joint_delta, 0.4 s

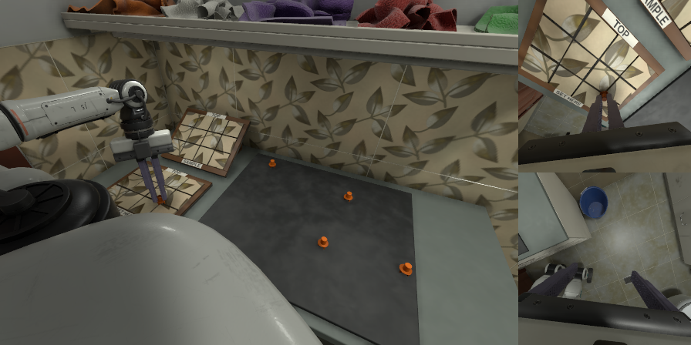R joints 135 61 -117 102 -67 98 -142, 419 -336 219, 0 0 -100, 0 -100 0, 128. L joints 89 123 -94 98 -79 94 53, 149 594 45, -6 -24 -97, 98 -22 0, 12. Torso joints 313. Base. Head 56 38. Camera 118 71 475, 44 65 -61, 83 -56 0

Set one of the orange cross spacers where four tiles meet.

L499504499500499498496495 B500500500
